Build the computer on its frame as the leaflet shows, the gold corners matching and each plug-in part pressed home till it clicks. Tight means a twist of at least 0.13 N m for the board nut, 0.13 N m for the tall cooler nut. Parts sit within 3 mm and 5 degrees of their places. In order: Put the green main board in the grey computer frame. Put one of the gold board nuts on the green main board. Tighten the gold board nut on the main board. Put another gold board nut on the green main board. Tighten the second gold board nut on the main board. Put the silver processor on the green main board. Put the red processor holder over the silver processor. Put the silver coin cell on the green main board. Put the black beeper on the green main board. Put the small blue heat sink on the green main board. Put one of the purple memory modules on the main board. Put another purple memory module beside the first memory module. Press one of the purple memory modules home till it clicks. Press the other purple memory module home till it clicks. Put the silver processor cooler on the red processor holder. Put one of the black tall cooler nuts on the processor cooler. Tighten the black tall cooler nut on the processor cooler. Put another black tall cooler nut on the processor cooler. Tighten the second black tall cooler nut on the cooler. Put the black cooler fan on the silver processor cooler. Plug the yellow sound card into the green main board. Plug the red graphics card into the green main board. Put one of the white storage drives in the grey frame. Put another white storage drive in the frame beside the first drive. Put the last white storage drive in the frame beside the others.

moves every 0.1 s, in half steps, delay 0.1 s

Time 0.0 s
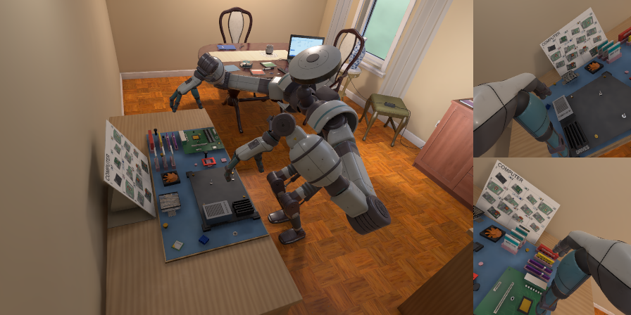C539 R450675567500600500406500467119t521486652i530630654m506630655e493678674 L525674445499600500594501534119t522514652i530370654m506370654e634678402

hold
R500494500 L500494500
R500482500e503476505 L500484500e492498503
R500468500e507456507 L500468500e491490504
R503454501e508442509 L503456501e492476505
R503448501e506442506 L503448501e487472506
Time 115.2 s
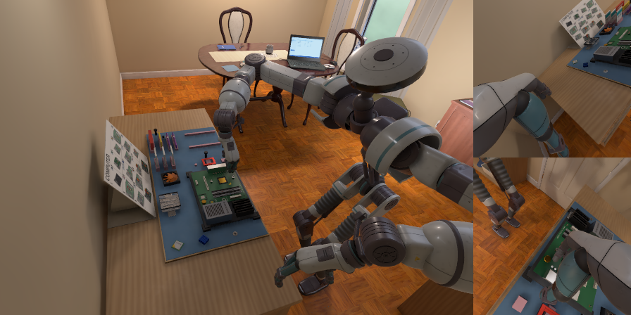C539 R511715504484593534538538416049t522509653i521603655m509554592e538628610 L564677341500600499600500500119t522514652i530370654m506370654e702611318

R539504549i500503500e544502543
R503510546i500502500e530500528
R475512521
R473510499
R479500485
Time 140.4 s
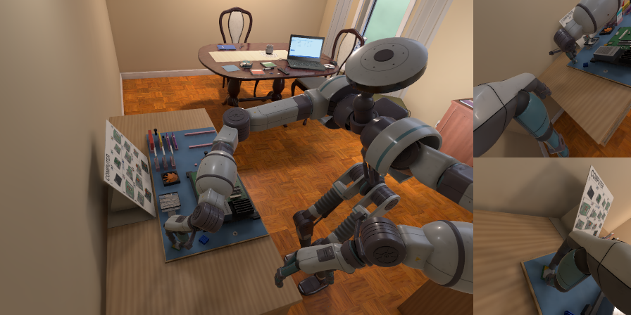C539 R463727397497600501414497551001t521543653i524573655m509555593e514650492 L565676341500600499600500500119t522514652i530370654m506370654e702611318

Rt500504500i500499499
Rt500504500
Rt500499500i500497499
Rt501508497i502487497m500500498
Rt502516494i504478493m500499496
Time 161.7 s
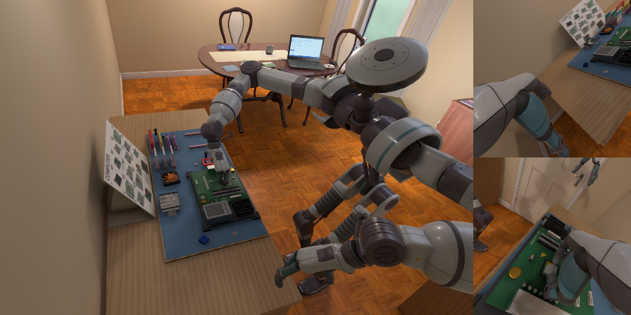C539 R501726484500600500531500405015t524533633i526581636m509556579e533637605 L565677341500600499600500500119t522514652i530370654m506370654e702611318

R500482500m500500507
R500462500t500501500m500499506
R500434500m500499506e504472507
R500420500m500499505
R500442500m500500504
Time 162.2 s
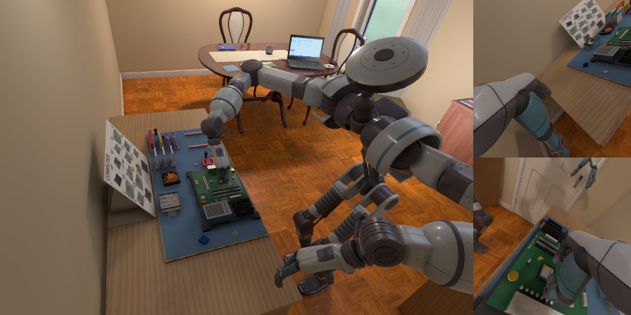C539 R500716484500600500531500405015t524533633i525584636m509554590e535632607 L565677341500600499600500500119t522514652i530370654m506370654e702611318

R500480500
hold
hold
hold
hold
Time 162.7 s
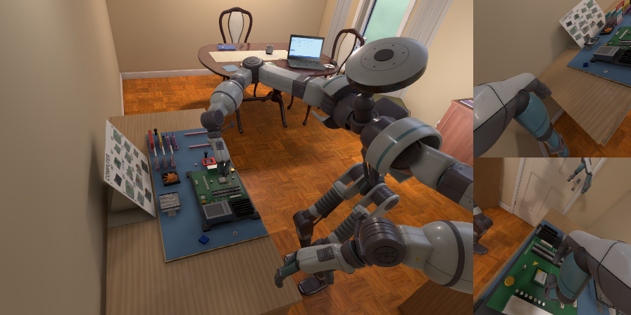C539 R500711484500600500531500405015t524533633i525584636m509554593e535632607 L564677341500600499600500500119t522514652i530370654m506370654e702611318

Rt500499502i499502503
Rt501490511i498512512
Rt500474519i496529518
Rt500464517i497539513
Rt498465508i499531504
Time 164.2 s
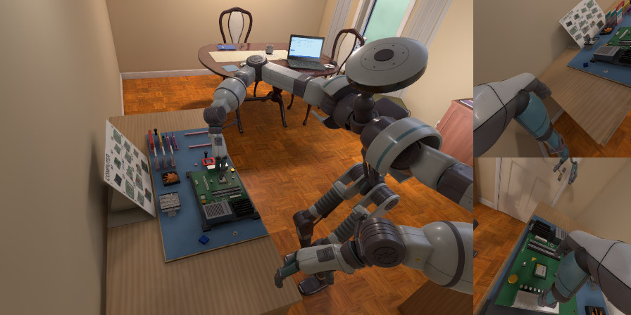C539 R497709492500600500502500400062t522503653i522616655m509554593e544630616 L565677341500600499600500500119t522514652i530370654m506370654e702611318

R470492564499568503500t500506500i500490500
R471498566501568502500t500505500i500496500
R470504564501568502500t500501500i501500500
R470512564498568501500t500505500i501496500m500500499
R472520563499568503500t500501500i500498500m500500501
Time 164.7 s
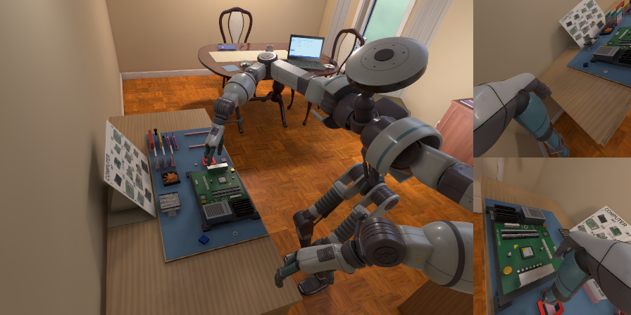C539 R489709509500600499444499417052t521509653i522608655m509554593e559630628 L565677341500600499600500500119t522514652i530370654m506370654e702611318

R471530566501568502500t500505500i500495500m500500499
R472540563501566502500t500499500i500501500m500500501
R473546558502560503500i500501500
R478546547502548503500e499504498
R485538531501534502500
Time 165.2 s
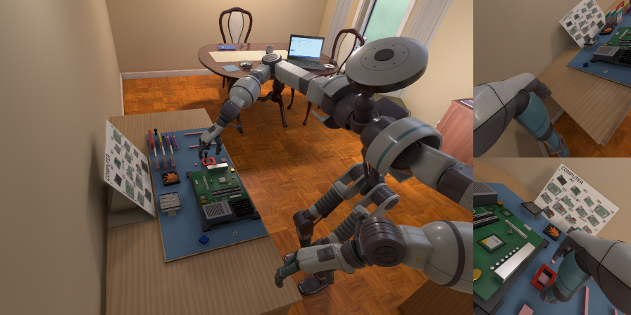C539 R482719524499600499409499458050t522510653i522606655m509554593e564633632 L565677341500600499600500500119t522514652i530370654m506370654e702611318

R490526518501520502500
R498516508
hold
hold
R502512499
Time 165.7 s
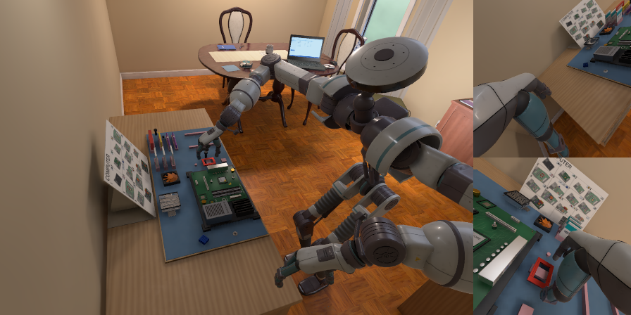C539 R481722527498600499406498466050t522510653i522606655m509554593e563633631 L565677341500600499600500500119t522514652i530370654m506370654e702611318

R503522498500498500500
R502524499
R500516500
R501510502
R502508499
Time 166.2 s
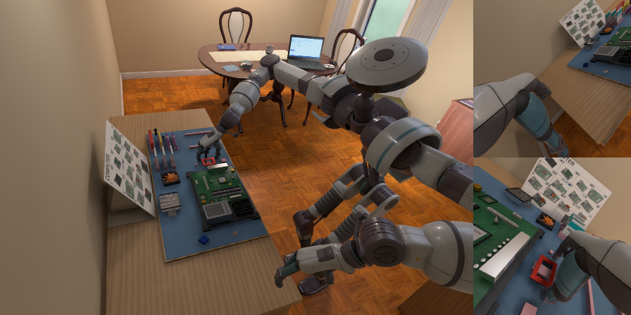C539 R481727527498600499406498466050t522510653i522606655m509554593e562634631 L565677341500600499600500500119t522514652i530370654m506370654e702611318

hold
hold
hold
Rt500504500i500497500
Rt500505500i500496500
Rt500505500i500495500
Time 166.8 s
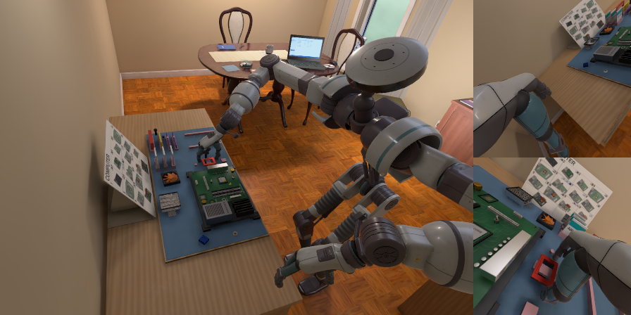C539 R481727526498600499406498466046t522513653i522604655m509554593e562634631 L565677341500600499600500500119t522514652i530370654m506370654e702611318

Rt500504500i500495500
Rt500504500i500495500
Rt499500500i500499500
Rt500505500i500495500m500500498
Rt501511499i501490499m500499496
Rt501515499i501486499
Rm500500496
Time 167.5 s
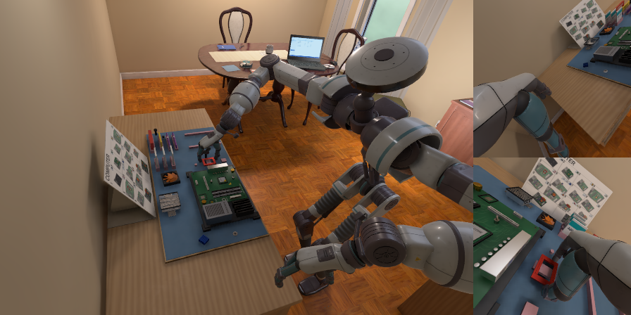C539 R481727526498600499406498466040t522516653i521599655m509554590e562634631 L565677341500600499600500500119t522514652i530370654m506370654e702611318

Rt501516498i502485498m500500496
Rm500500496
Rm500500496
Rm500500496
hold
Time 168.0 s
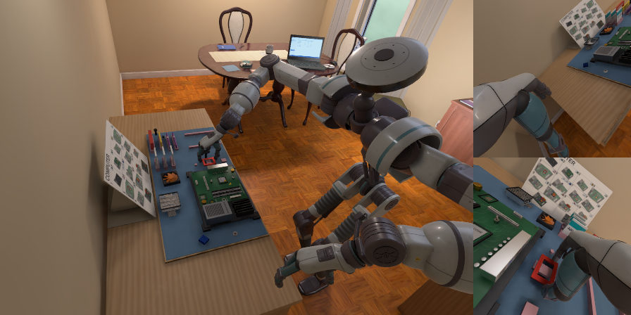C539 R481727526498600499406498466040t522516653i522599654m509554584e562634631 L565677341500600499600500500119t522514652i530370654m506370654e702611318

Ri501485499m500500496
hold
R500496500
R500490500t501515499m500502498
R500480500
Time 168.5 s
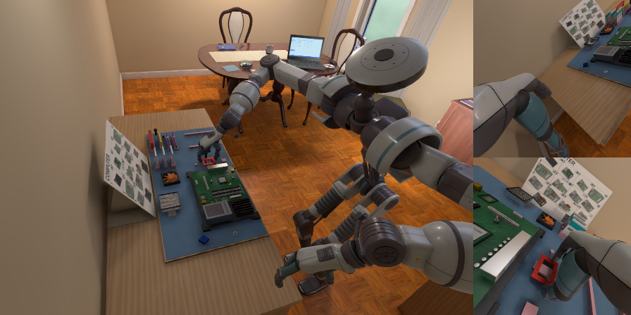C539 R481726526498600499406498466040t522517653i521600655m509554580e562634631 L565677341500600499600500500119t522514652i530370654m506370654e702611318

R501470502
R505456492
R512444478
R524438449
R541440416e457484473
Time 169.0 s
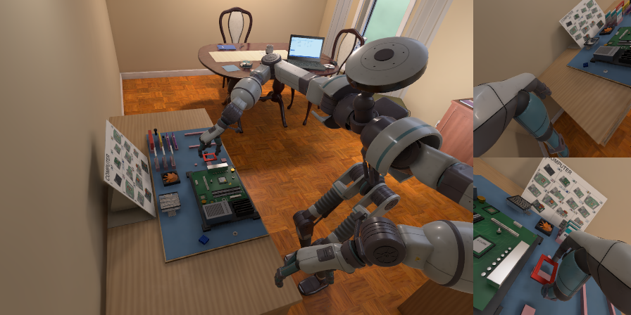C539 R484715522498600499406498466041t522517653i521599655m509556579e563633631 L565676341500600499600500500119t522514652i530370654m506370654e702611318

R553456394e436488456
R556478388e423496443
R553502394e419502433
R547522407e422508431
R536530427
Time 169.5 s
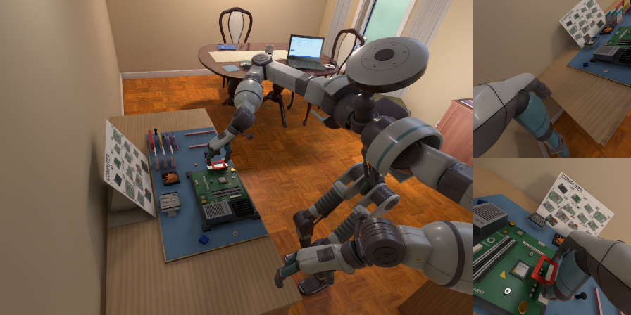C539 R498710495498600500406498466041t522517653i521599655m509556579e544631617 L565677341500600499600500500119t522514652i530370654m506370654e702611318

R527540449
R513538472
R506534491
R502522499
R501512502
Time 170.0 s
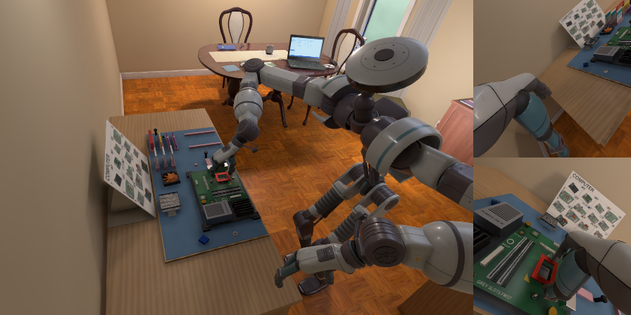C539 R501719488498600500406498466041t522517653i521599655m509556579e538636610 L565677341500600499600500500119t522514652i530370654m506370654e702611318

R500502500t500515498
hold
hold
hold
R498502501499502498500
R498504501496502498500
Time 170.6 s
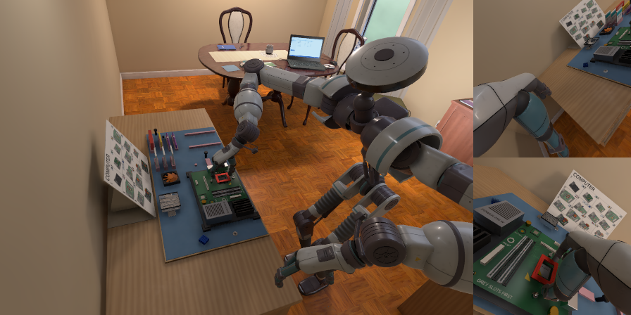C539 R501720488499600499406499466041t521517653i521599655m509556579e538636610 L565677341500600499600500500119t522514652i530370654m506370654e702611318

R500504500
R500504500
R502506499
R500508500
R500506500
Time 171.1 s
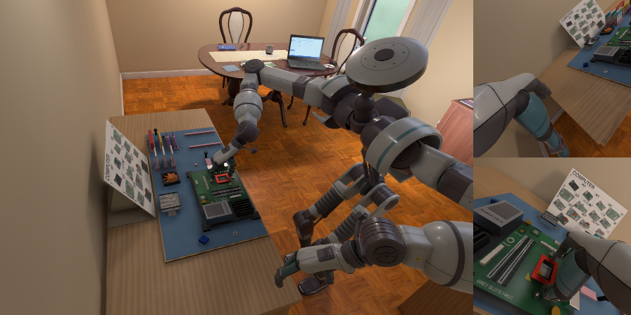C539 R501721488499600498406499466041t521517653i521599655m509556579e538637611 L565677341500600499600500500119t522514652i530370654m506370654e702611318

R500504500
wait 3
Rt500507500i501492500
Rt501500500i500499500
Rt500499500i500501500
hold
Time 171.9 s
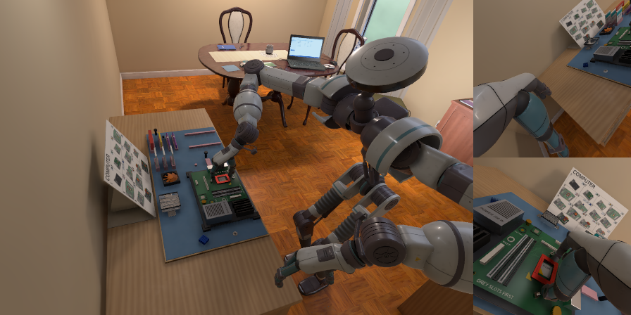C539 R501722488499600498406499466043t521515653i521601655m509556579e538637611 L565677341500600499600500500119t522514652i530370654m506370654e702611318

Rt500499500i500501500
hold
R500496500t500498500i500501500
R500488500t500499500
R500482500e500488500
R500480500m500499505e500486500
R500484500m500498509
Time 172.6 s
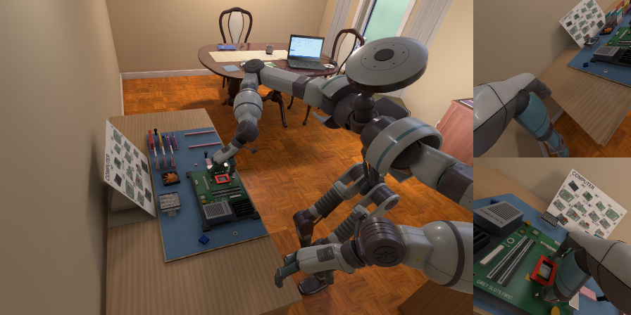C539 R501719488499600498406499466045t521514653i521602655m509556579e538635611 L565677341500600499600500500119t522514652i530370654m506370654e702611318

Rm500498509
R500498500m500500508
Rm500500506
hold
Rt500504500i500497500m500500502
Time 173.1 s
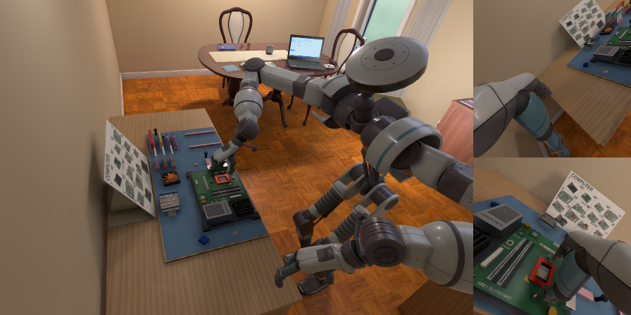C539 R501717488499600498406499466044t521514653i521603655m509554592e539635611 L565677341500600499600500500119t522514652i530370654m506370654e702611318

R501500497t500507500i500493500
R501498494502500499500t500510500i501490500
R501498494t500511500i501489500
R501498494t500510500i501489500
R503498493502500499500t500509500i501493500
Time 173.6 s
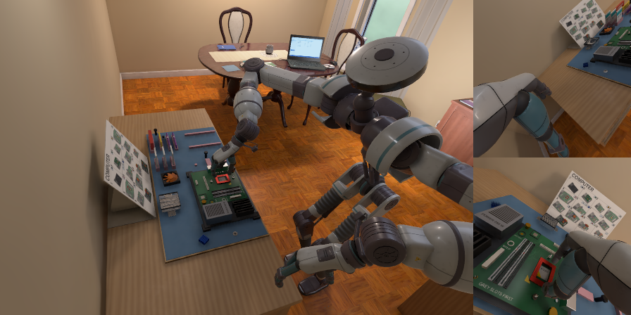C539 R502717487500600499406499466027t521525653i522591655m509554593e538635610 L565677341500600499600500500119t522514652i530370654m506370654e702611318

R503498493t500503500i501494500
R501498494503500501500t500503500i500496500
Rt500499500i500499500
R501500497t500502499i500497499m500500499
Rt500501500i500499500m500500501
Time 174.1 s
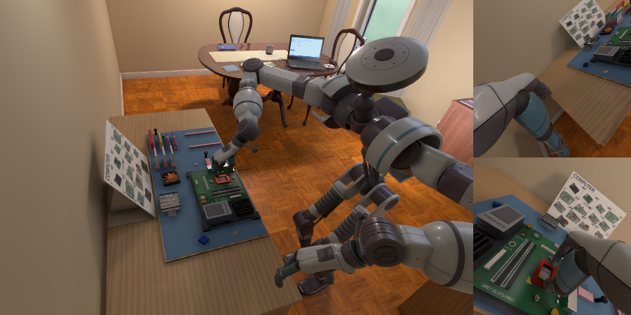C539 R502717486500600500406500466018t521530653i523584655m509554593e536635608 L565677341500600499600500500119t522514652i530370654m506370654e702611318

R500504500t500501500i500499500m500501500
R500506500t500501500i500499500m500500499
R500508500t500502500i500498500m500500497
R500510500m500500497
R500514500t500501500i500501500m500500502
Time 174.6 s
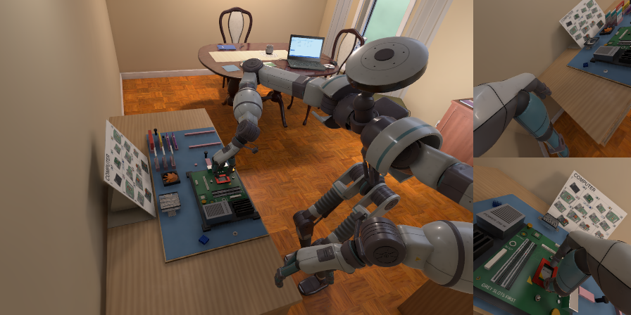C539 R502718486500600500406500466015t522533653i523582655m509554591e536635608 L565677341500600499600500500119t522514652i530370654m506370654e702611318

R500516500m500500503
R500518500
R500522500t500501500
R500528500
R499532503t500502500i500500501m500500498
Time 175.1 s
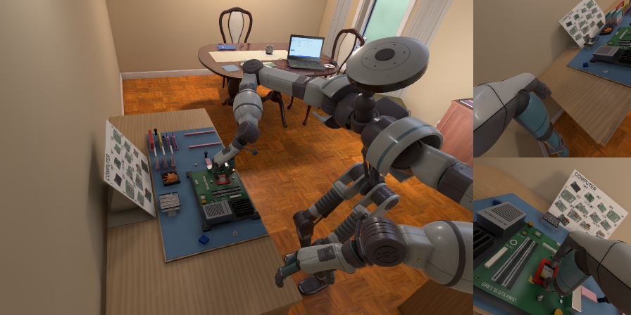C539 R502720486499600500406499466015t521533653i523581654m509554593e536637608 L565676341500600499600500500119t522514652i530370654m506370654e702611318

R498534501m500500497e495504496
R499538503m500500496e495508492
Rt501503500i500499500
hold
hold
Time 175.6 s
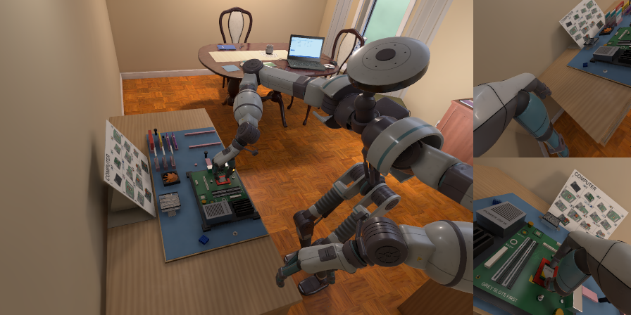C539 R502720486499600499406499467014t520533653i523581655m509554589e535636607 L565676341500600499600500500119t522514652i530370654m506370654e702611318

R501526502i500499500
R501514502
R500502500
R500490500i500499500
R500468500
